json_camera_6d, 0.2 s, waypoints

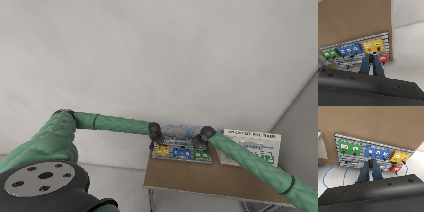R 271 303 782, -9 67 74, -94 19 -30, 12. L 5 288 807, 18 69 70, -82 -29 49, 12. Base. Camera 907, 0 -85 -53
{"right": {"position": [0.271, 0.303, 0.782], "rotation": [0.340, 0.716, -0.610, -0.936, 0.193, -0.295], "gripper": 0.012}, "left": {"position": [0.005, 0.288, 0.807], "rotation": [-0.541, 0.664, -0.516, -0.822, -0.290, 0.490], "gripper": 0.012}, "base": [0.000, 0.000, 0.000]}

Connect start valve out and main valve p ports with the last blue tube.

{"right": {"position": [0.219, 0.304, 0.837], "rotation": [0.119, 0.896, -0.428, -0.980, 0.036, -0.197], "gripper": 0.000}, "left": {"position": [0.041, 0.294, 0.855], "rotation": [-0.323, 0.869, -0.375, -0.895, -0.152, 0.419], "gripper": 0.000}, "base": [0.000, 0.000, -0.001]}
